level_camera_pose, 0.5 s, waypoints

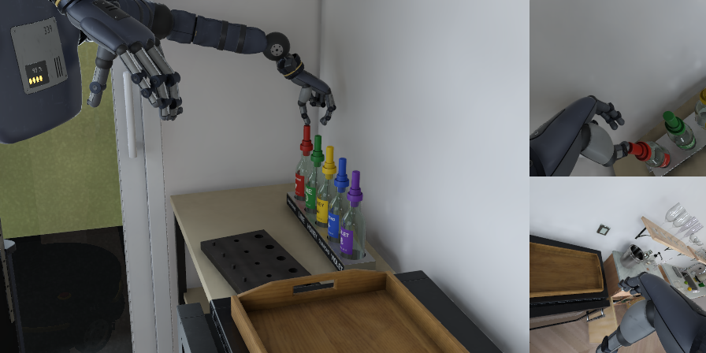R -169 253 913, 0 100 0, 93 0 -36, 96, tips 15 -12 123, 21 106 124, 4 106 125, -13 107 122, -28 104 102. L 134 562 1856, 0 100 0, -99 0 -16, 27, tips 15 -26 124, 24 -68 125, 7 -68 125, -10 -41 65, -22 -39 58. Base. Camera 819, 0 36 93, 100 0 0
R458563478500600500593500464096t500500500i500500500m500500500r500500500l500500500 L533641714500600500401500484027t500500500i500500500m500500500r500500500l500500500 B500500500

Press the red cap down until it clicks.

R456564477501600500593500464096 L532647716501600500401501483029t500501500i500499500r500501500l501500501
